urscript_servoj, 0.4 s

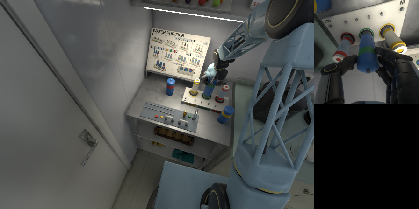R joints -6 31 -1 110 -18 21 -50, 771 38 990, 34 -8 -94, 31 95 3, 51, tips 0 -35 176, 30 29 176, 0 39 179, -30 28 177. Torso joints 532. Base. Camera 11 222 1674, 57 15 -81, 25 -97 0
servoj([-0.1049, 0.5397, -0.0087, 1.9112, -0.3120, 0.3704, -0.8762])
rq_move(169)
set_thumb([0.000, -0.035, 0.176])
set_index([0.030, 0.029, 0.176])
set_middle([0.000, 0.039, 0.179])
set_ring([-0.030, 0.028, 0.177])
set_torso([0.532])
set_base([0.000, 0.000, 0.0000])

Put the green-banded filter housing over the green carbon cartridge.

servoj([-0.1138, 0.5582, -0.0204, 1.9185, -0.3195, 0.3416, -0.8647])
rq_move(195)
set_thumb([0.000, -0.023, 0.172])
set_index([0.030, 0.026, 0.176])
set_middle([0.000, 0.022, 0.175])
set_ring([-0.030, 0.026, 0.177])
set_base([0.000, 0.000, 0.0001])
